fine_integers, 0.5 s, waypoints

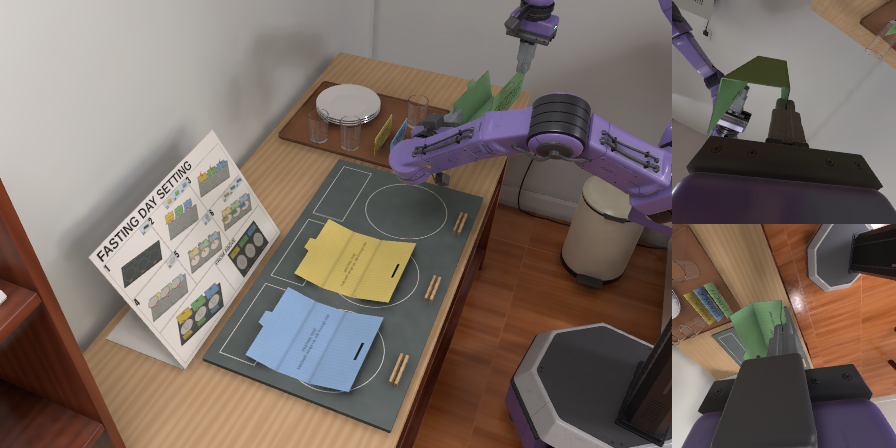R 460 8 347, 0 -1 -100, -100 0 0, 0. L 536 170 272, 1 -100 -3, 95 2 -32, 0. Base. Camera 79 1317 1094, 41 -60 -69, -83 -56 0
45978,790,34742,22199,-22145,54,34,53610,17001,27231,10495,14765,-14210,33,0,0,0

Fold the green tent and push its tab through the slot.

46012,799,34722,22155,-22191,112,0,50809,16849,29472,14745,7576,-7232,11,0,0,0
